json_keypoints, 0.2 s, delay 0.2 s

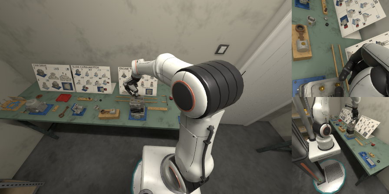R 535 291 1042, -13 -18 -97, 63 74 -23, 4, tips 24 48 155, 25 86 157, 9 61 105, -14 57 93, -30 56 85. Base. Head 3 49. Camera 19 162 1634, 65 3 -76, 5 -100 0
{"arm": {"points": [551.5, 312.7, 1159.1, 527.7, 281.9, 1044.9, 543.0, 300.1, 1039.4], "thumb": [24.2, 48.0, 154.9], "index": [25.2, 85.9, 157.1], "middle": [9.3, 61.5, 104.8], "ring": [-14.2, 57.4, 93.4], "little": [-30.4, 55.5, 84.6]}, "base": [0.0, 0.0, 0.000], "head": [0.053, 0.862]}

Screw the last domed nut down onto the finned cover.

{"arm": {"points": [541.3, 319.6, 1159.2, 535.5, 281.2, 1045.0, 539.0, 304.8, 1039.5], "thumb": [23.5, 47.3, 154.3], "index": [25.2, 85.7, 156.9], "middle": [9.2, 61.7, 104.4], "ring": [-14.3, 57.3, 93.5], "little": [-30.0, 55.6, 84.7]}}
